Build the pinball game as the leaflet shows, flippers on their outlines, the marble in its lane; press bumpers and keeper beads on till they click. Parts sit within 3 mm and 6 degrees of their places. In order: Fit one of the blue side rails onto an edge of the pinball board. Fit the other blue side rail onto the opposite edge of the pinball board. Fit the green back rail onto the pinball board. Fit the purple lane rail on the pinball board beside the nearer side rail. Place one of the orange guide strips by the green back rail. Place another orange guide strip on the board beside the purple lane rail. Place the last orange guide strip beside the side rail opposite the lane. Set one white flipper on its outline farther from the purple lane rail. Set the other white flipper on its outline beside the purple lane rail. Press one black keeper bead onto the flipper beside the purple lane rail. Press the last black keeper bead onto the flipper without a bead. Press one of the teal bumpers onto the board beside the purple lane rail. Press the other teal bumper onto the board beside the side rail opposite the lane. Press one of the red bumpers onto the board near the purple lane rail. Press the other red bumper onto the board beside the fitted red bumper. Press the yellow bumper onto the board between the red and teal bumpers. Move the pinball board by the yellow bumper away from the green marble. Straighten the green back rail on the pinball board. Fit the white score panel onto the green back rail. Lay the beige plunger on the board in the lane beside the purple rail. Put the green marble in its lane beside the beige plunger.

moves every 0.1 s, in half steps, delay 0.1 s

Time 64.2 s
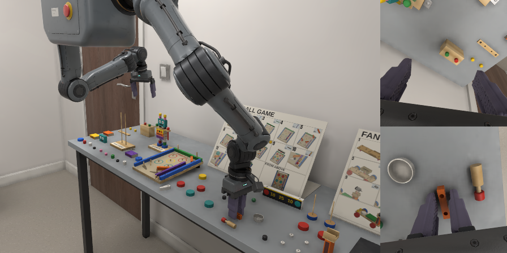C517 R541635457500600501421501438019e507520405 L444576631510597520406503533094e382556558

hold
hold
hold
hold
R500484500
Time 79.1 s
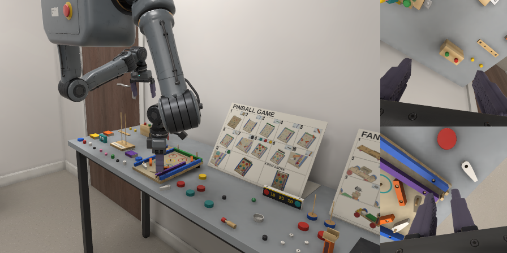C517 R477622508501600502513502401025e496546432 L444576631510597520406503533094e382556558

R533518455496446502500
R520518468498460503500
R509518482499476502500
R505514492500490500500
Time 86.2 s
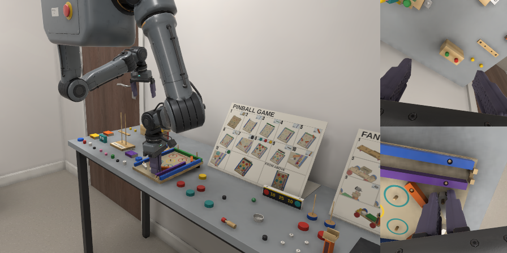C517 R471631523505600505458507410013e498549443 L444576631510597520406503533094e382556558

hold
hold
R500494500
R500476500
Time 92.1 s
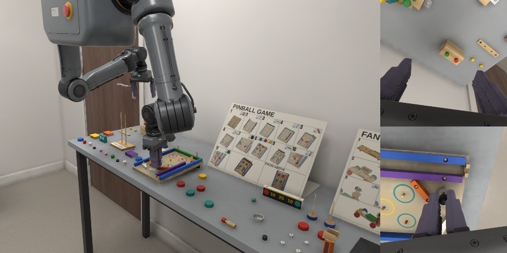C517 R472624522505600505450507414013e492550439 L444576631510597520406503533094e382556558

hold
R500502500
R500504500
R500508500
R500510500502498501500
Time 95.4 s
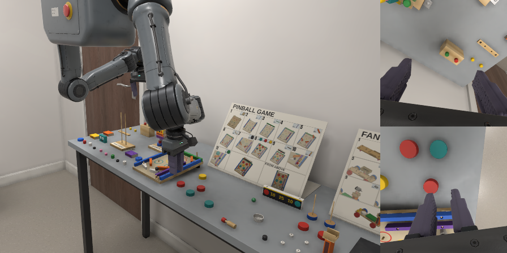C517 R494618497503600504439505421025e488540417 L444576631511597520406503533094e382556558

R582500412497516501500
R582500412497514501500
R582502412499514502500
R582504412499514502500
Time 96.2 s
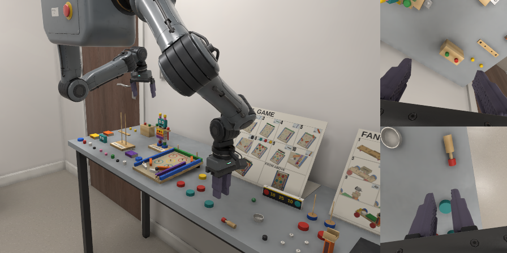C517 R531619458501600502423502437025e501514397 L444576631511597520406503533094e382556558

R582512412497514501500
R578514414499514502500
R570516423500512500500
R561518437498510499500
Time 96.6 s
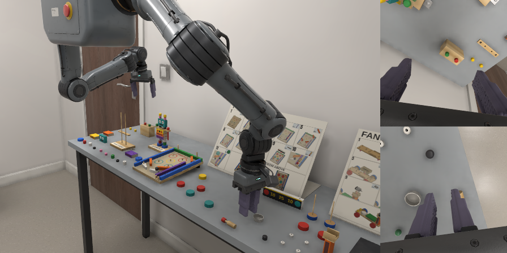C517 R549622438500600501416501445025e505509395 L444576631511597520406503533094e382556558

R543522454497508501500
R524520473
R511516486498502499500
hold
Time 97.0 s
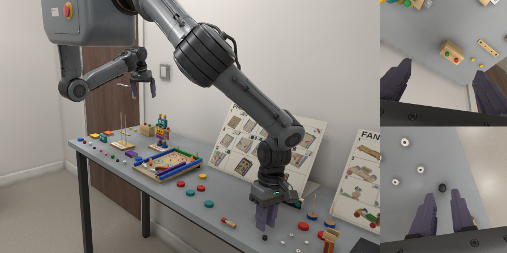C517 R557626429500600500414500449025e508510398 L444576631510597520406503533094e382556558

hold
hold
R502512501
R501524503
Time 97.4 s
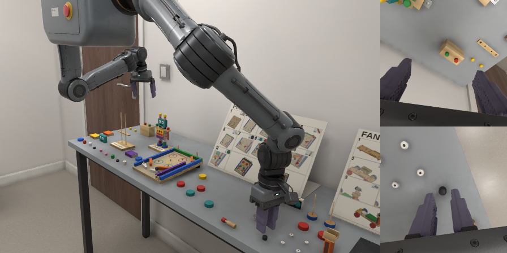C517 R557627429500600500414500450025e508511398 L444576631510597520406503533094e382556558

R501530503
R500528500
R500522500
R500514500
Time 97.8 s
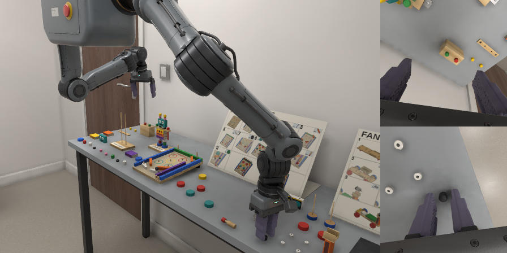C517 R557633429500600500414500450025e508515401 L444576631510597520406503533094e382556558

hold
hold
R500500500500500500475
hold
hold
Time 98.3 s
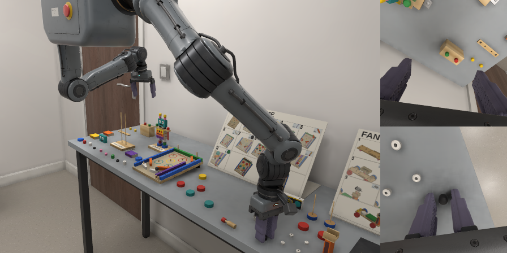C517 R557635429500600500414500450025e508516402 L444576631510597520406503533094e382556558

hold
hold
hold
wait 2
R500482500
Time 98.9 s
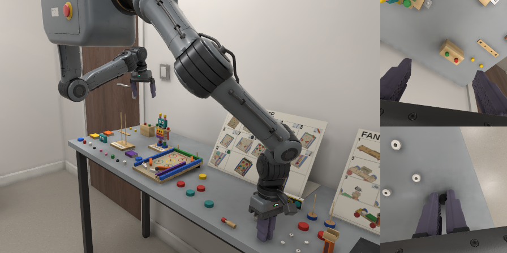C517 R557635429500600500414500450013e508516402 L444576631510597520406503533094e382556558

R497464505
R472460530
R440464561503500499500e473488478
R422472583e466504486
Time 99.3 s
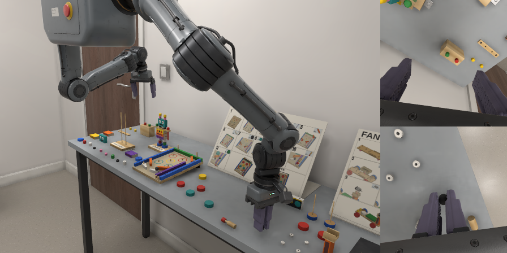C517 R553627434501600500414500450013e507512399 L445576631511597520406504533094e382556558

R416480589
R416486591
R414490592503500499500
R414492592
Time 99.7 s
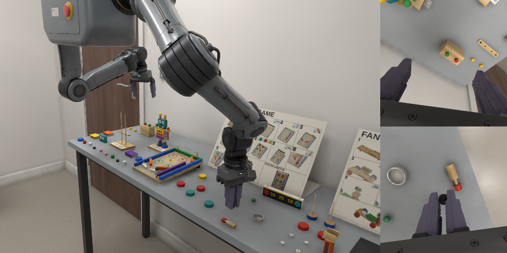C517 R534623454501600501413501450013e501515397 L444576631510597520406503533094e382556558

R414494592
R415494593501500498500
R415494593e462560538
R415496590503500499500e458560544
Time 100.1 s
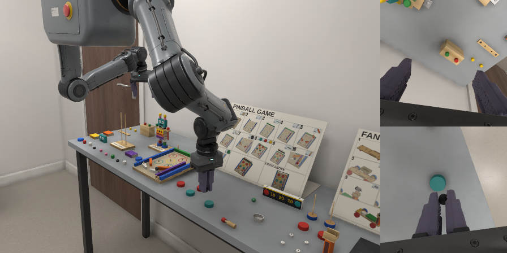C517 R515621475503600502413503450013e495524402 L444576631510597520406503533094e382556558

R414498592
R415498593
R415498593501500498500
R414500592
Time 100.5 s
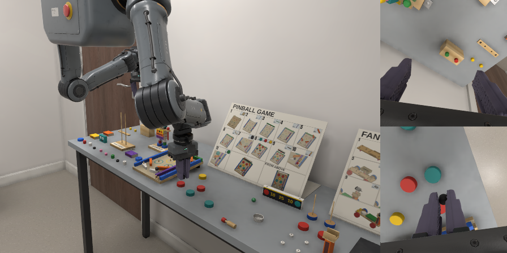C517 R496621495503600503413504450013e486538413 L444576631510597520406503533094e382556558

R415500590503500499500
R415500590
R415500590
R416502591501500498500
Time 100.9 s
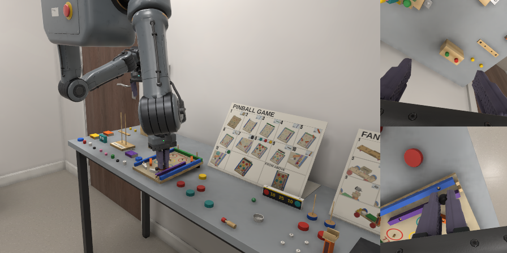C517 R477621516504600504413505450013e484547427 L444576631510597520406503533094e382556558

R418504588
R433506573503500499500
R445506557
R466508535
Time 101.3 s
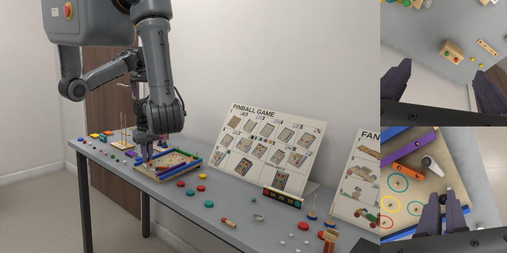C517 R460622534505600505413507450013e485553447 L444575631510597520406503533094e382556558

R484510518
R494508506
R496506502
hold
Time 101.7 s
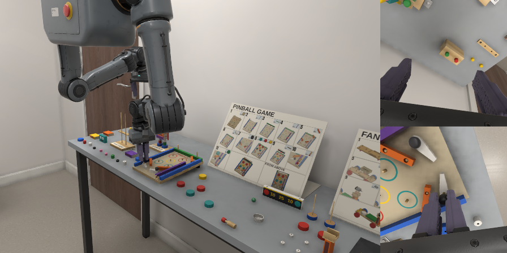C517 R457624537505600505413507450013e485554453 L444576631510597520406503533094e382556558

hold
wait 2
R502502501
R502506501
R502508501
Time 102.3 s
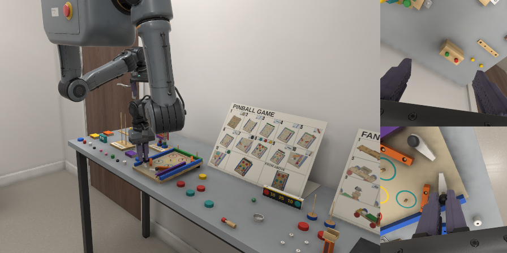C517 R456624538505600505413507450013e485554454 L444576631510597520406503533094e382556558

R502510501
R502510501
R500508500
R500508500500498500500
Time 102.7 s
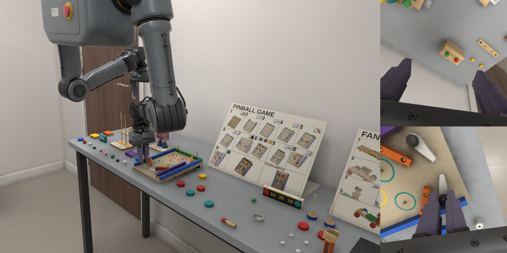C517 R457626538505600505413507450013e487554455 L444576631510597520406503533094e382556558

R500508500
R501508498500500500500
R501512498
hold
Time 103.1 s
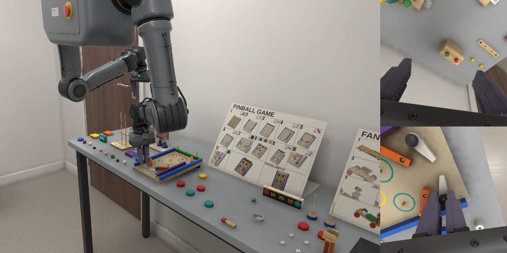C517 R457627538505600505414507450013e487554455 L444576631510597520406503533094e382556558

hold
R500506500
R501502498
hold
hold
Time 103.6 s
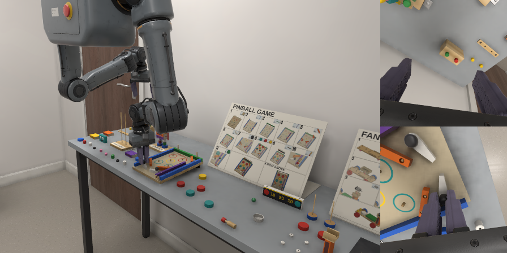C517 R457627538505600505414507450013e487554455 L444576631510597520406503533094e382556558

R500500500500500500510
R500500500500500500506
hold
hold
hold
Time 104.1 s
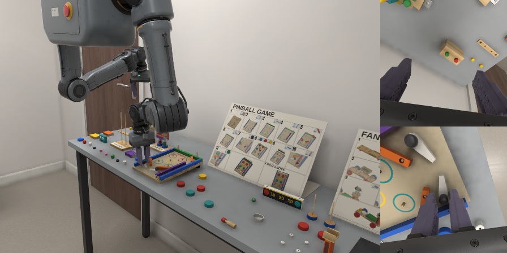C517 R457627538505600505414507450023e487554455 L444576631510597520406503533094e382556558

R501486498
R502468497500500500523
R523464472
R553468441497500501500
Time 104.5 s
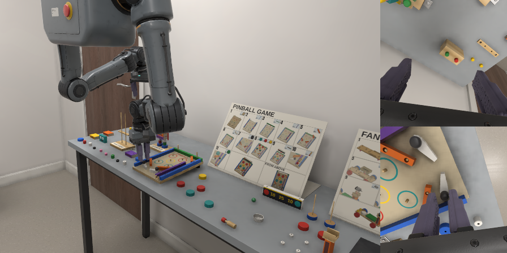C517 R457623537505600506414507450019e486554453 L444575631510597520406503533094e382556558

R578478417
R585488410497500501500
R588494409499500502500
R587498411499500502500
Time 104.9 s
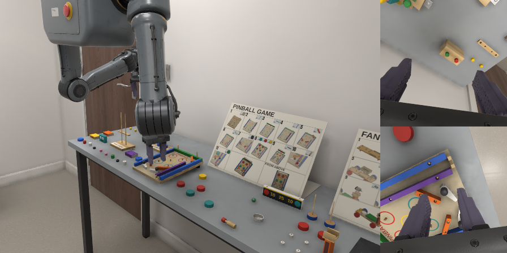C517 R474618519504600504414505450042e481550434 L444576631511597520406504533094e382556558

R590500410497500501500
R589502412497500501500e444482469
R590506410497500501500e459488483
R590508410497500501500e482490487
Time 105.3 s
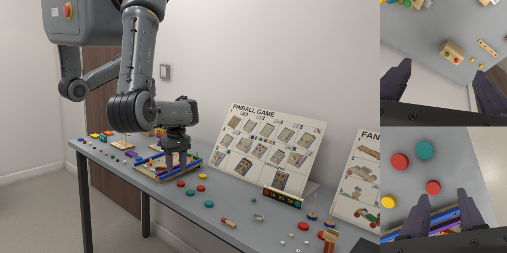C517 R494619499502600503414503450042e469544421 L444576631511597520406503533094e382556558

R587512411496502502500e509488482
R585516414e529484476
R576520425497500501500e534482472
R559524440
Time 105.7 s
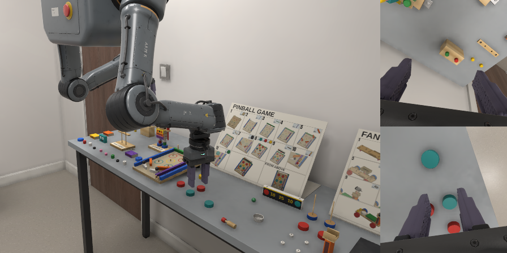C517 R513622479501600501413501450042e469541416 L444576631511597520406504533094e382556558

R538524462
R519522481
R507514493
hold
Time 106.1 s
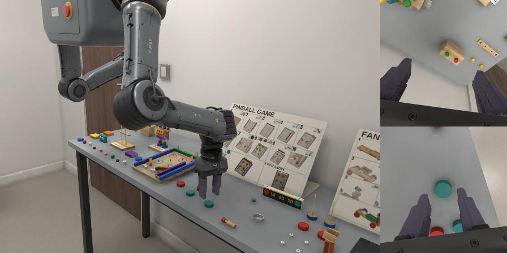C517 R521627472500600501413500450042e474538412 L444576631510597520406503533094e382556558

hold
R501512503
R499524502499500502500
R500528500
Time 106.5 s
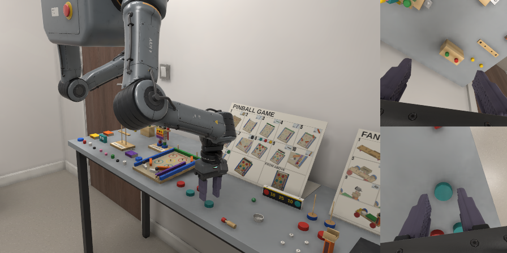C517 R521629472500600500414500450042e475538412 L444576631510597520406503533094e382556558

R500528500
R500522500
R500514500
hold
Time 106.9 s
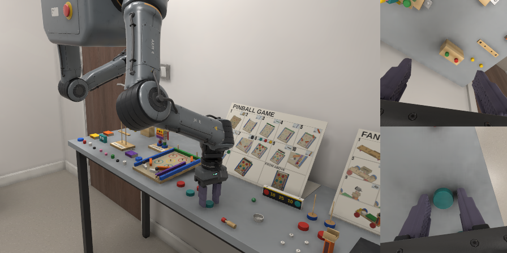C517 R521634472500600500414500450042e476539413 L444576631510597520406503533094e382556558

hold
hold
R500500500500500500460
R500500500500500500460
R500500500500500500460
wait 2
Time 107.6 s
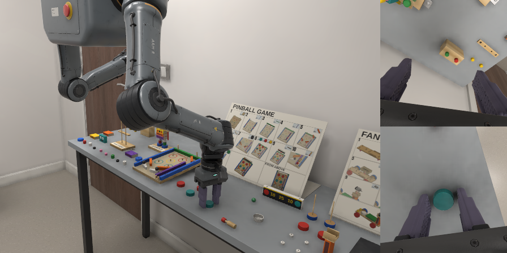C517 R521635472500600500413500450035e476539413 L444576631510597520406503533094e382556558

R500500500500500500470
hold
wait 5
R500482500
R497464505
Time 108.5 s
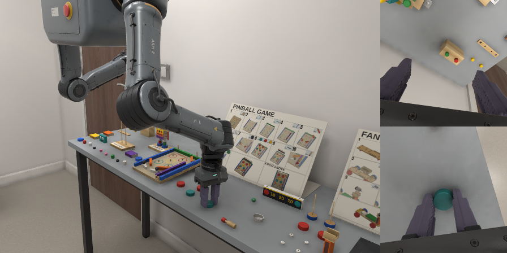C517 R521634472500600500414500450030e476539413 L444576631510597520406503533094e382556558

R480452532501504498500e475514517
R461448563501508498500
R445460591501510498500
R439474604501512498500
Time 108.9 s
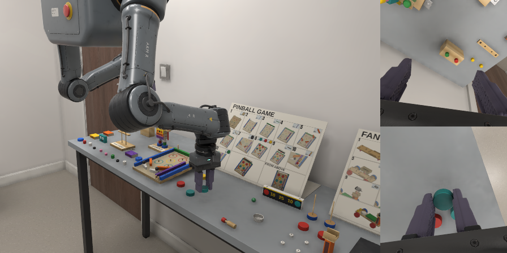C517 R515624481501600501412501453030e471542416 L444576631510597520406503533094e382556558

R436484609503512499500
R435490610504512498500
R435496610504514498500
R434498608504512498500
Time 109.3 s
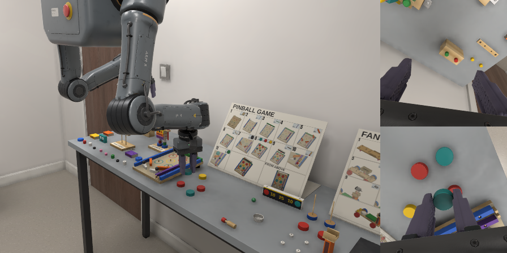C517 R500620506503600502408504462030e466548429 L444576631510597520406503533094e382556558

R436504606504512498500
R439508604503512499500
R449512588503510499500
R459516569503508499500
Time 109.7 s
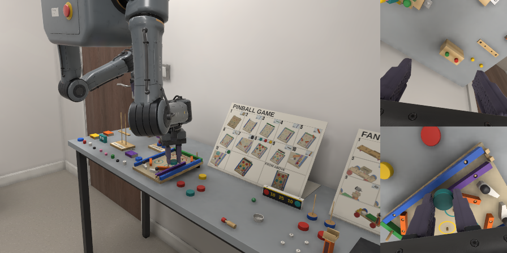C517 R487622529505600504404505471030e476552440 L444576631510597520406503533094e382556558

R475518539
R489518517
R498512506502500501500
R501506503
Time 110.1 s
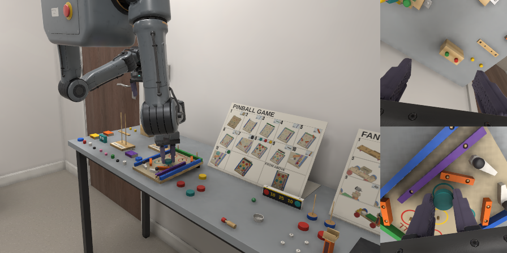C517 R482625537505600504404506474030e482554448 L444576631510597520406503533094e382556558

hold
hold
R500500500
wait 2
R500504500500502500500
R500508500
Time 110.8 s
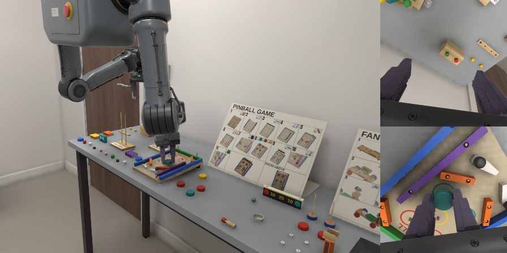C517 R482626537505600505404506474030e483554448 L444576631510597520406503533094e382556558

R500508500
R500508500
R500510500
R502512501
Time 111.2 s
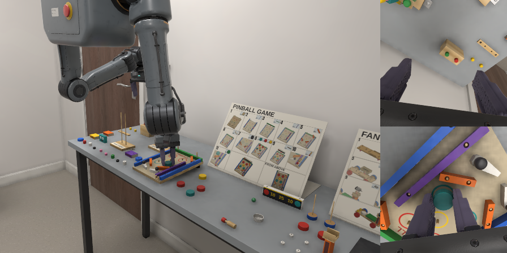C517 R482628537505600505403506475030e484554448 L444576631510597520406503533094e382556558

R500512500
R500510500
R500514500
R500516500
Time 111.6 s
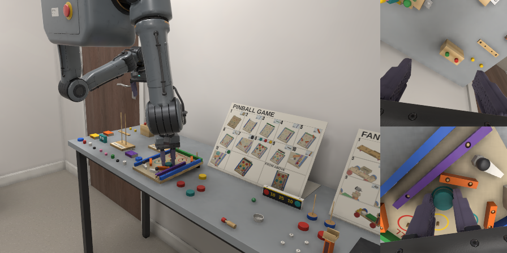C517 R482629537505600505403506474030e485554449 L444576631510597520406503533094e382556558

R500516500
hold
R500512500501500498500
R500506500
R500504500
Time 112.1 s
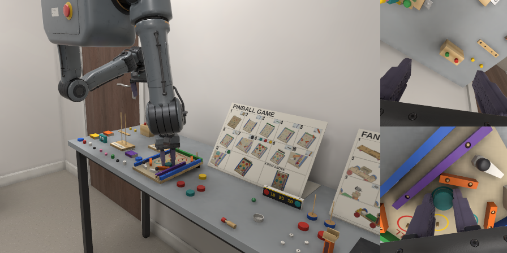C517 R482629537505600505404506474030e486554449 L444576631510597520406503533094e382556558

hold
hold
R500500500500500500500
hold
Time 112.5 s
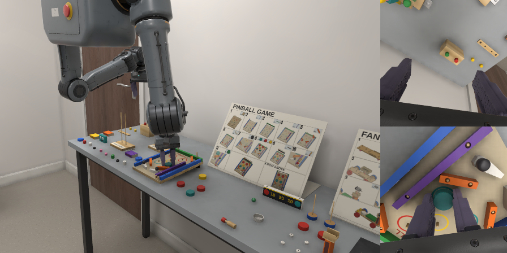C517 R482629537505600505404506474030e486554449 L444576631510597520406503533094e382556558

hold
hold
R500500500500500500510
R500500500500500500506
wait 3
